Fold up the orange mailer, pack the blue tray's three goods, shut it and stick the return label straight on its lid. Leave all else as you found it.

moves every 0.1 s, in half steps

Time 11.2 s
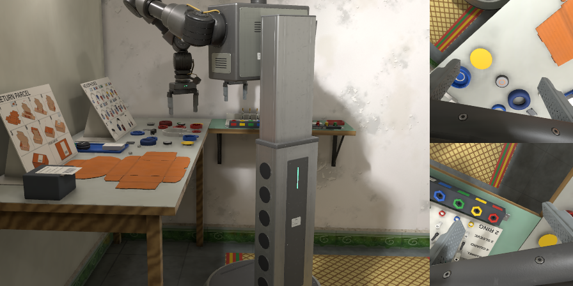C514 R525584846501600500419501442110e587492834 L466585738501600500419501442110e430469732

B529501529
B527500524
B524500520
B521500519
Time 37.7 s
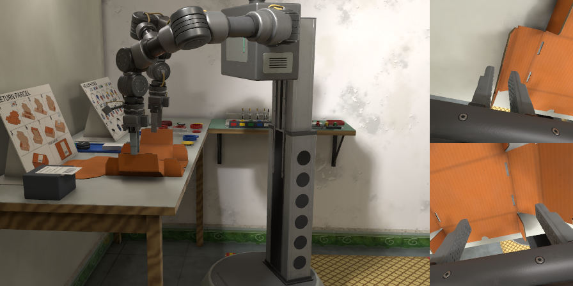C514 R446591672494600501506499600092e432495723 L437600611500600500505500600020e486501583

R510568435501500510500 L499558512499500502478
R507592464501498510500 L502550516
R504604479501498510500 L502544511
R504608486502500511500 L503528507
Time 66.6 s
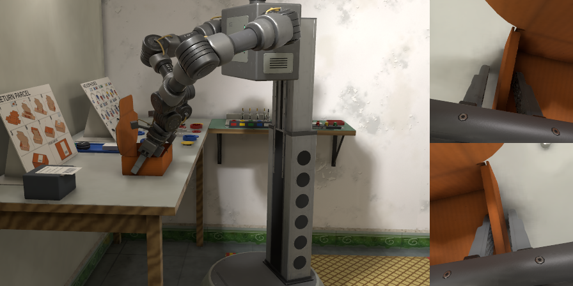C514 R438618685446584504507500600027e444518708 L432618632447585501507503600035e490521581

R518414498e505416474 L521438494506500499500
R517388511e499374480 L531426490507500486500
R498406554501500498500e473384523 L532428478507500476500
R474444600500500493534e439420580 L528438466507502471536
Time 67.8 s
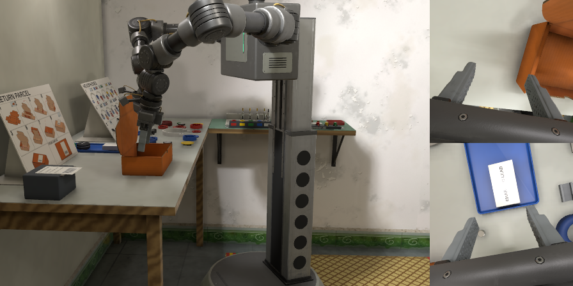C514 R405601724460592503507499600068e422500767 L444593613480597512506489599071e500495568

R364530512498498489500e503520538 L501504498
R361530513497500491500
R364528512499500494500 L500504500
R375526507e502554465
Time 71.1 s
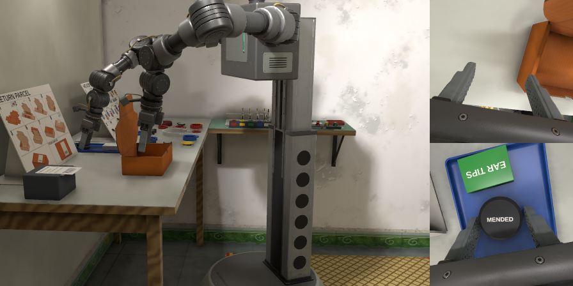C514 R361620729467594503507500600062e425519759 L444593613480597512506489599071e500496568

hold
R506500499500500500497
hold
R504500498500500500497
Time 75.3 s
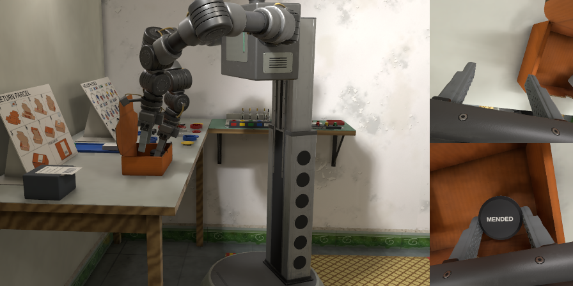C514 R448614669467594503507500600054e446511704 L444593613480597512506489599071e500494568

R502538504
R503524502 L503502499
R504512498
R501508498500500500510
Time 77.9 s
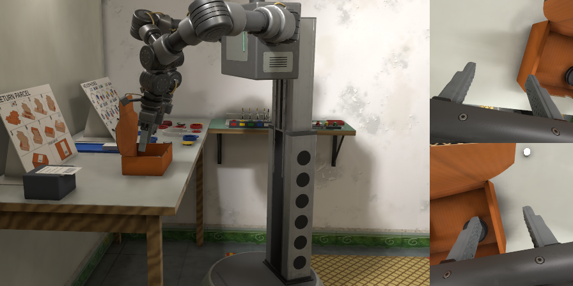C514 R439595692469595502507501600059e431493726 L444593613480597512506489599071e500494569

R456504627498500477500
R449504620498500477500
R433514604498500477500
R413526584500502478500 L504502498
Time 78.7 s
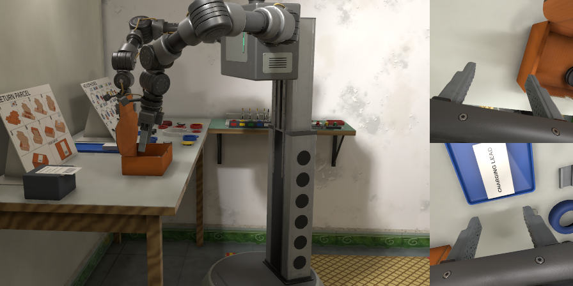C514 R404605726500600500509500600059e422498771 L444593613480597512506489599071e500495568

R428528510e501530481 L503502499
R473510504
hold
hold
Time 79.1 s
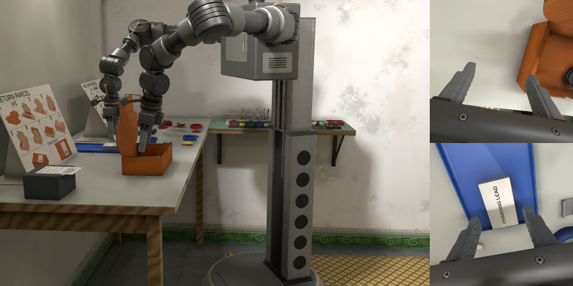C514 R394609728501600500509500600059e422501768 L444593613480597512506489599071e500495569

R504498493
R502516494 L502502497
R501544496501498503500e502548497
R504560498e503564495
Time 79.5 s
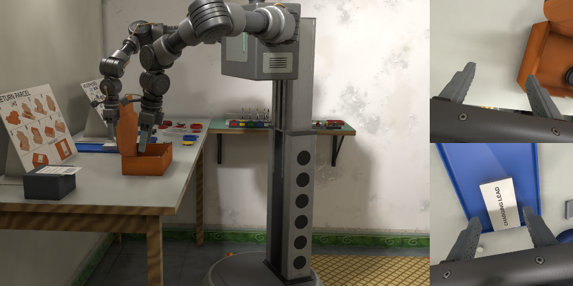C514 R394612727500600500508500600059e422504767 L444593613480597512506489599071e500495568

R506554499
R503536499
R503522499
R503510499
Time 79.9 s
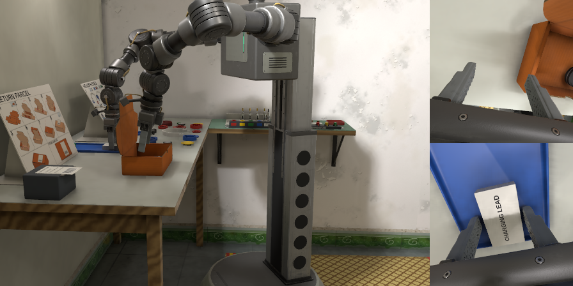C514 R394621727500600500508500600059e423512765 L444593613480597512506489599071e500495568

R504504498
hold
R503500499500500500497
hold
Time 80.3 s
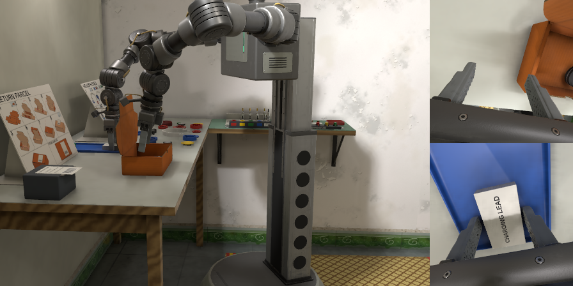C514 R394621727500600500508500600059e423512765 L444593613480597512506489599071e500495568

R504500501
R504500498502500501497
hold
R504500498500500500497
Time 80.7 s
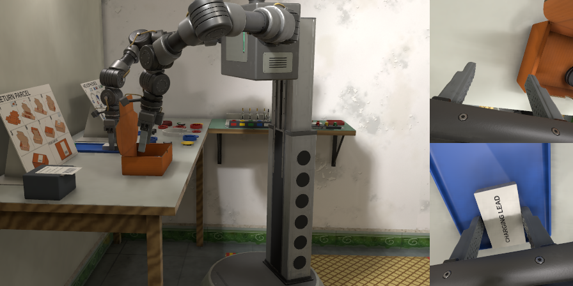C514 R394621727500600500508500600050e423512765 L444593613480597512506489599071e500495568

R503500502
R503500502500500500497
hold
R504500498500500500497
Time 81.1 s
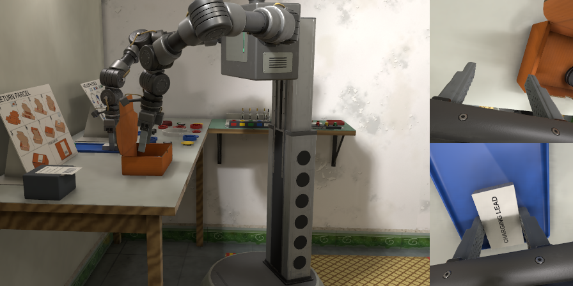C514 R394621727500600500508500600047e423512765 L444593613480597512506489599071e500495568

hold
R504500498500500500497
hold
R503500499500500500497
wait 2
R508446498
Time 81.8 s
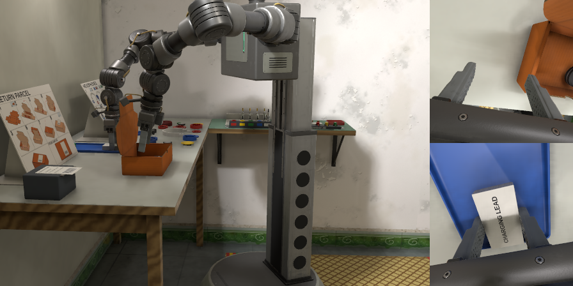C514 R394621727500600500508500600047e423512765 L444593613480597512506489599071e500495568

R519394496500502500500
R557386495500508500500
R601416493502518501500e501448549
R629450490500534500500
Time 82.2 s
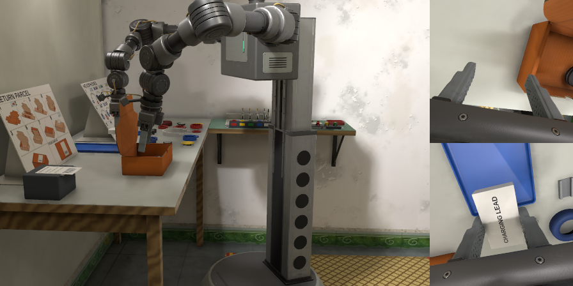C514 R401604727500600500511500599047e423499774 L444593613480597512506489599071e500495568

R640470488500548500500e503490528
R642480489501556498500
R641480486501558498500
R637482469501560498500
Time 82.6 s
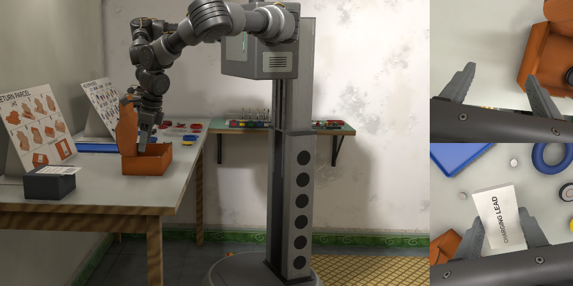C514 R431597725499600500547500588047e423498775 L444593613480597512506489599071e500495569

R623486443501560498500
R580494406501558498500e499506398
R533502375500558500500e506506386
R501504359500558500500
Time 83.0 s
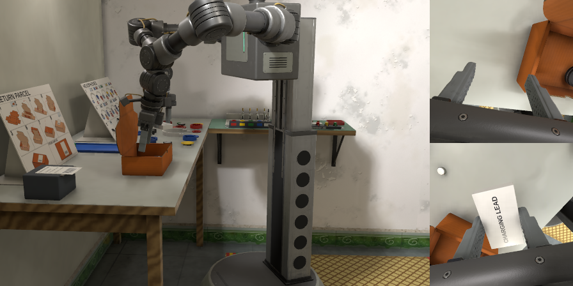C514 R448595708499600501579500562047e423499753 L444593613480597512506489599071e500495568

R490504356498558499500
R489502358498558499500
R495500360500558500500e535500394
R498498359499558502500e544490392
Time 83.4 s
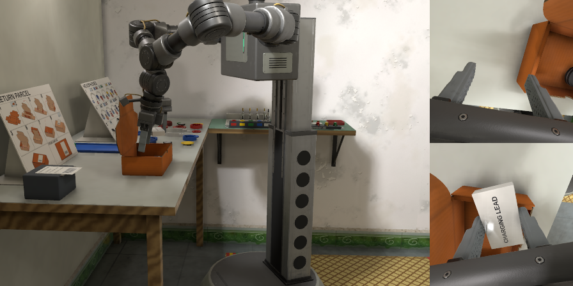C514 R446596680501600501597499525047e429502729 L444593613480597512506489599071e500495568

R498498356499554502500e552496393
R498522366499542502500
R500552382499528502500
R500594425499514502500
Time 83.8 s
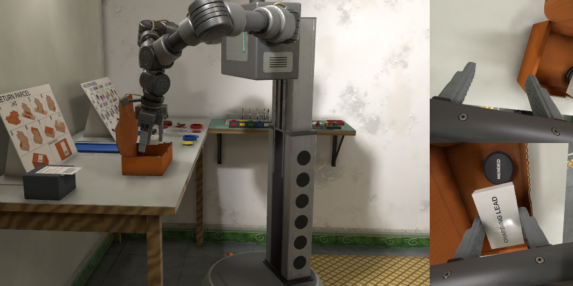C514 R445599653500600501600500495047e443505706 L444594613480597512506489599071e500495569

R500618468
R498604496 L502500501
R498568503
R501538503
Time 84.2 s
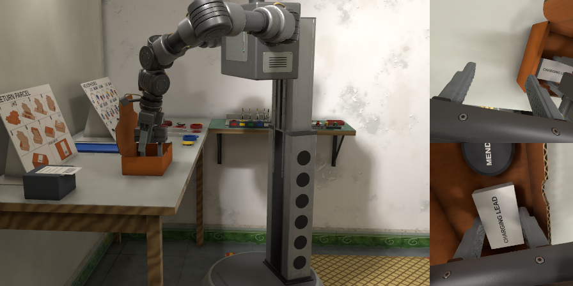C514 R445618649500600501600500492047e451519700 L444593613480597512506489599071e500494569

R503522499 L504502498
R503514499 L505502496
R501508498500500500509
hold
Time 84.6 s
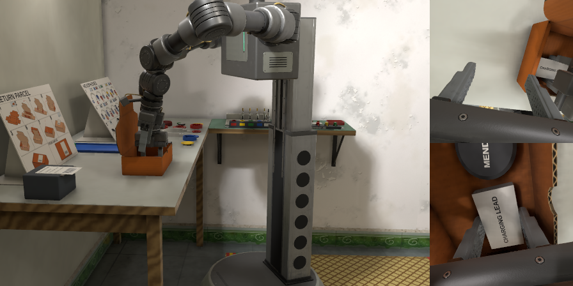C514 R445621649500600500600500493048e452522700 L444593613480597512506489599071e500495568

hold
hold
hold
R502502501
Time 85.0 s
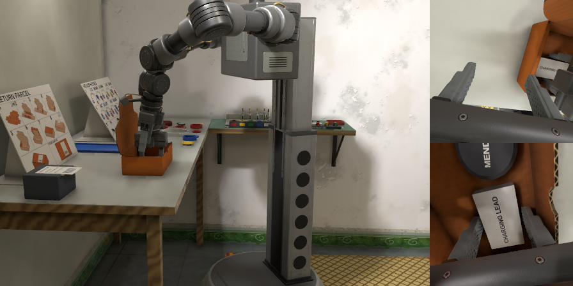C514 R445621649500600500600500493056e452522700 L444593613480597512506489599071e500495568

hold
hold
hold
R501444498
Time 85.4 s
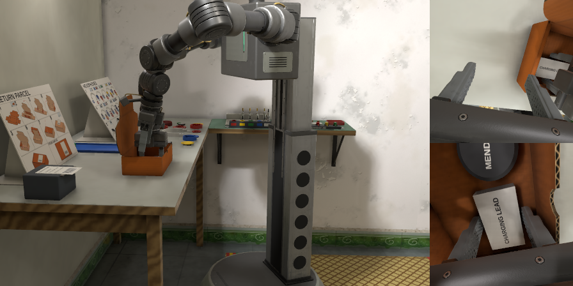C514 R445621649500600500600500493056e452522700 L444593613480597512506489599071e500495568

R502392504
R503372531 L503500499
R506394567502494501500e427412576
R502434605507478504500e432420587
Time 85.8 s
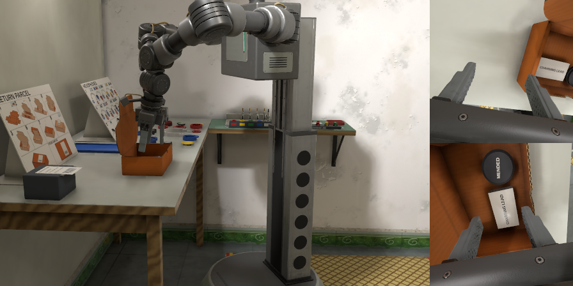C514 R445598658499600500600501496056e441506708 L444593613480597512506489599071e500495569

R504470630512462508517e440440585
R508492643513454509500
R510498644514450512500
R514500644514450512500e462474583
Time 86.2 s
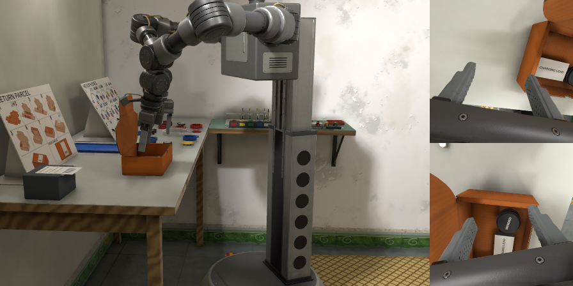C514 R446596686490599507596508528073e431497724 L444593613480597512506489599071e500495568

R517498644515450510500
R517496644515450510500
R510498639515450510500e480482566
R474500622514450512500e479480578 L501502498
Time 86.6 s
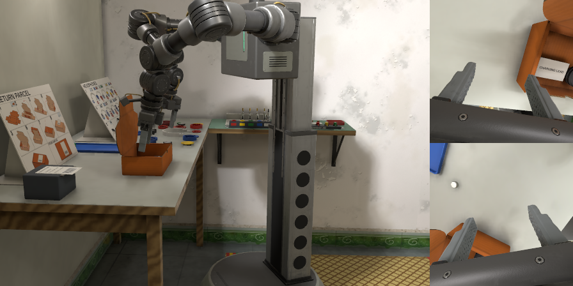C514 R448595711481598510582511556073e427493735 L444593613480597512506489599071e500494569

R429508595514450512500
R391514555514452512500 L502500497
R371522527514452512500
R362522509514450512500
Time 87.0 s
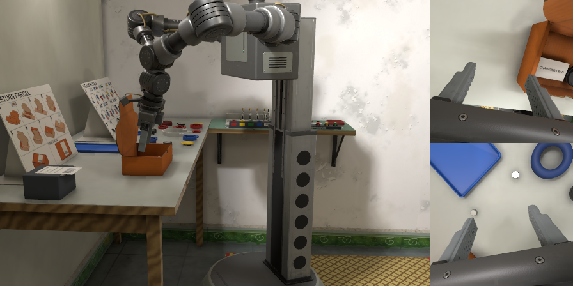C514 R425598725468594510554510584073e423492752 L444593613480597512506489599071e500495568

R362520504514450512500e491536593 L503502499
R361518503513450513500e496554596 Le482498512
R361520506513452513500e498552585
R360522507513452513500e500534560
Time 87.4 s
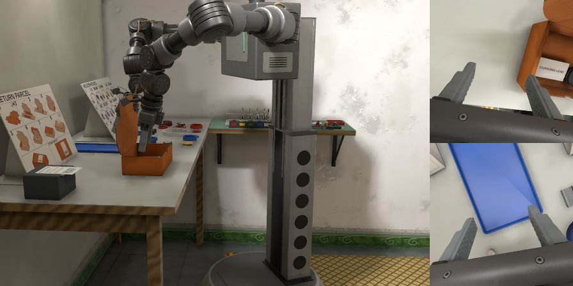C514 R396603726458591506522503597073e422500766 L444593613480597512506489599071e500495568

R360522505511454512500e503534550
R360518500506468509500e504538527
R361520503501484506500e502538497
R366518499
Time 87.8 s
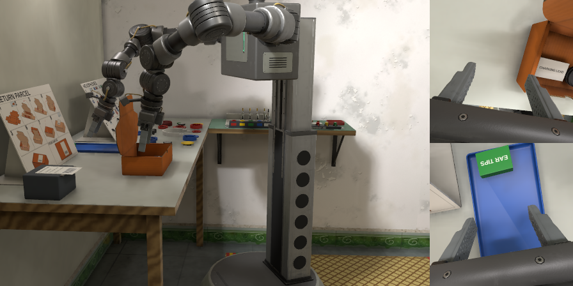C514 R367607727454589502503499600073e423506770 L444593613480597512506489599071e500495568

R373518499 L502502497
R414510495499500502500
R463504497
hold
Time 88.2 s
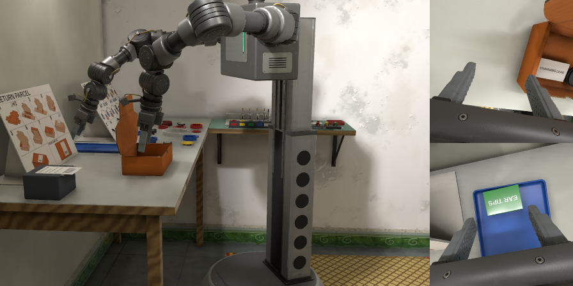C514 R352609728453588502503500600073e423512761 L444594613480597512506489599071e500495568

hold
R505498496
hold
hold
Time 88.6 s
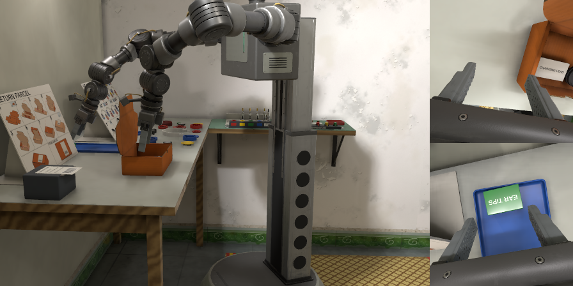C514 R352609727453588501503500600073e423512761 L444593613480597512506489599071e500495568

R503498495
hold
hold
hold
hold
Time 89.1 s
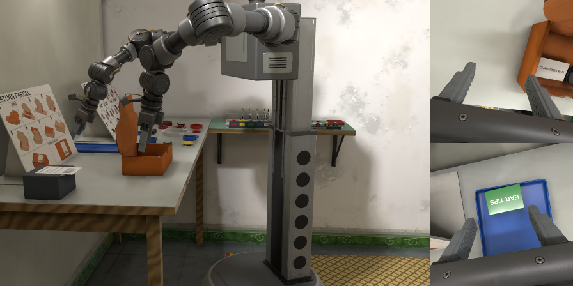C514 R352609727453588501503500600073e423512761 L444593613480597512506489599071e500495568

R495514504500500500497
R487526508e506544487
R483534511e509552482 L503502499
R482534509e512552475
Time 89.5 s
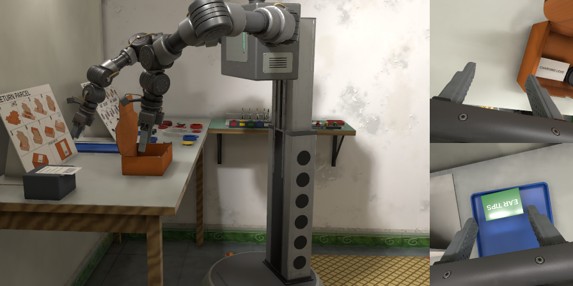C514 R350613728453588502503500600070e424517759 L444593613480597512506489599071e500495568

R485534504500500500500
R489530502
R496522499
R500512500
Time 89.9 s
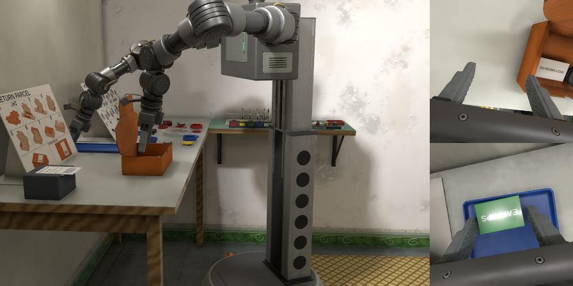C514 R346619729454589501503500600070e427524753 L444593613480597512506489599071e500495568

R503504499
hold
hold
R506498499500500500497
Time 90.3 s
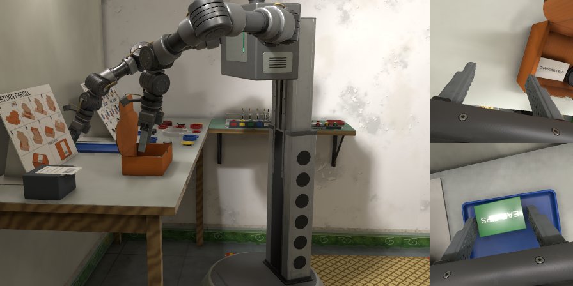C514 R346620729453589501503500600070e427526751 L444593613480597512506489599071e500495568

hold
hold
R509498501500500500497
hold
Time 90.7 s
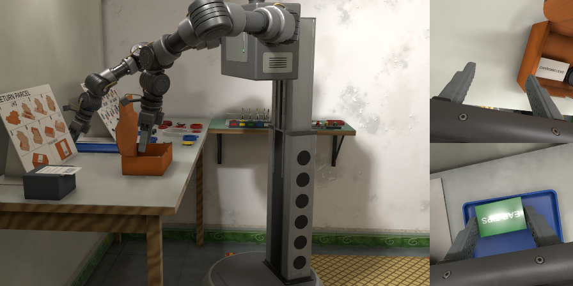C514 R346620729454589501503500600064e427526751 L444593613480597512506489599071e500495568

R507498500500500500497
hold
R507498500502500501497
hold
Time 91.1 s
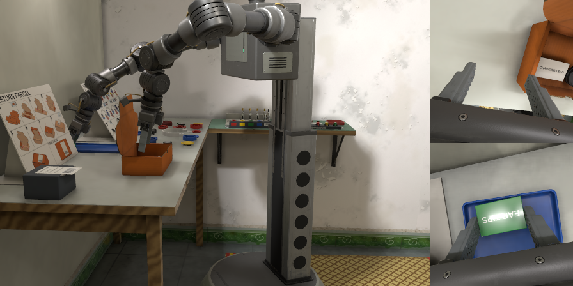C514 R346620729454589501503500600061e427526751 L444593613480597512506489599071e500495568

R506498502500502500497
hold
R507498500500500500497
R507498500
hold
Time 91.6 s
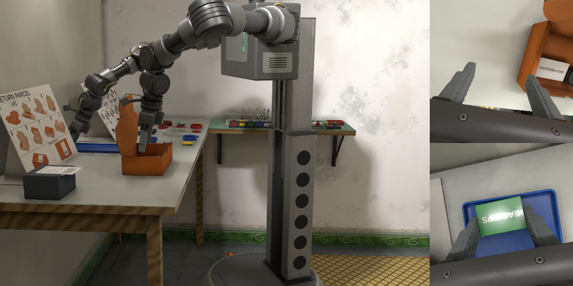C514 R346620729454589502503500600061e427526751 L444593613480597512506489599071e500495568

hold
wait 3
R508498503
hold
hold
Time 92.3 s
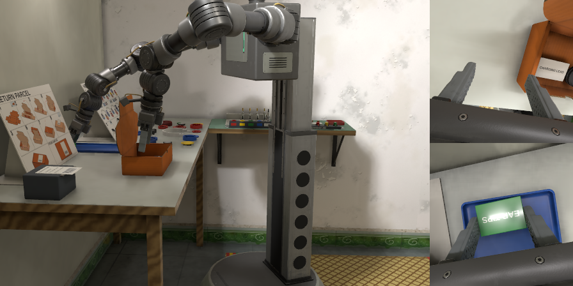C514 R346620729454589502503500600061e427525752 L444593613480597512506489599071e500495568

R506500502
hold
hold
R522472500
R540442501e479456578
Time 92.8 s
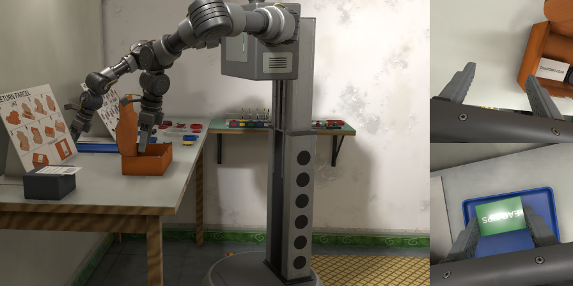C514 R348617729453589502503500600061e426524754 L444594613480597512506489599071e500495568

R550420500e482448591 L503500499
R576426498
R604436492 L504500498
R626456491
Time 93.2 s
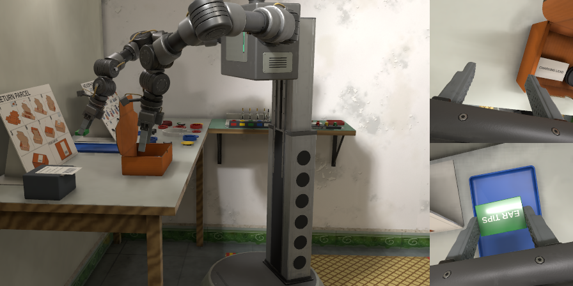C514 R364603729453588502503500600061e424512772 L444593613480597512506489599071e500495568

R635472489
R638484491
R640486493500502500500e502490516
R641488494e499486494
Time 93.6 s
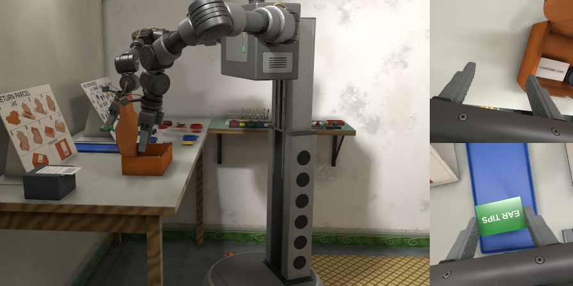C514 R391600728453588501504500600061e424510779 L444593613480597512506489599071e500495568

R641488491501502498500e493472467 L503502499
R640488488e491450431
R639486490e492442403
R641488491501502498500e500440367
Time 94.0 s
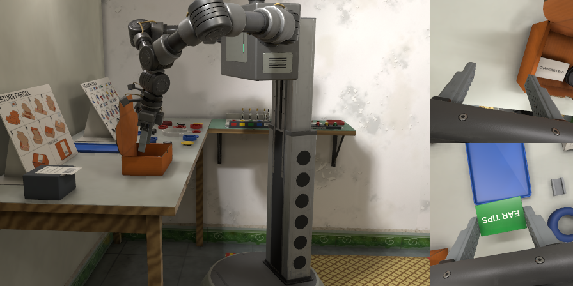C514 R418597726453588501504501600061e422501765 L444593613480597512506489599071e500495568

R644488490e519444328
R640488485503504499500e544466305
R630488474e566494308
R593494437e571488348
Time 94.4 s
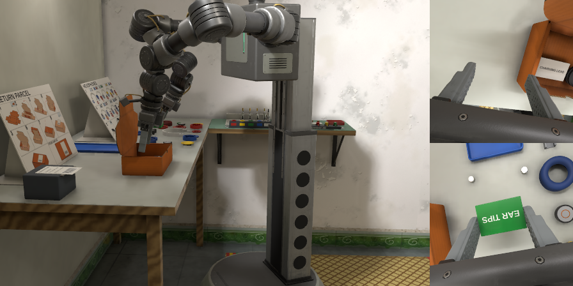C514 R444595722453588502505500600061e431494724 L444593613480597512506489599071e500495568

R543500399e552476412
R501506376e520476470
R477504369501502498500 L500500500
R465500368
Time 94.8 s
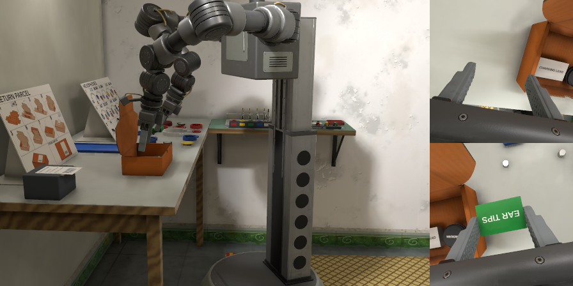C514 R443595697454588504507499600061e440489709 L444593613480597512506489599071e500494569

R464498367e502506497
R462494366
R464498370499502502500
R465518376
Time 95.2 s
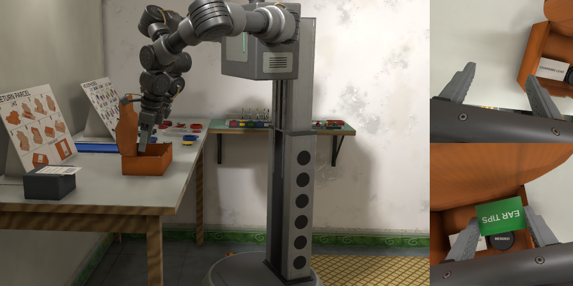C514 R436595671454589504508499600061e445491704 L444593613480597512506489599071e500495568

R468546390e519572475
R479586428e508610496
R491616470e502636516 L500502500
R499602494e498612525
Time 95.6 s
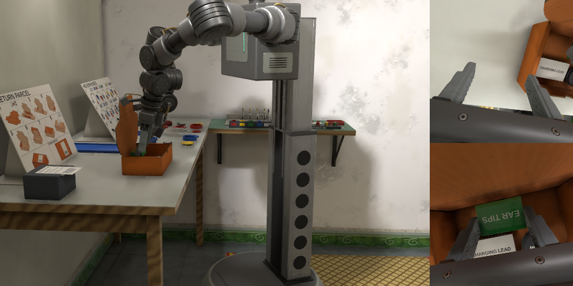C514 R432612658454589504508499600061e450511699 L444593613480597512506489599071e500495568

R501568503e494576527
R503538502e493544522
R506524499
R504514498 L505502496
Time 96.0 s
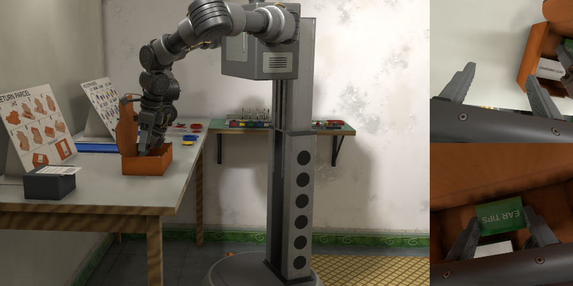C514 R432619659453588504508500600061e451522701 L444593613480597512506489599071e500495569

R504510498500498500509
hold
R503502499500500500500
hold
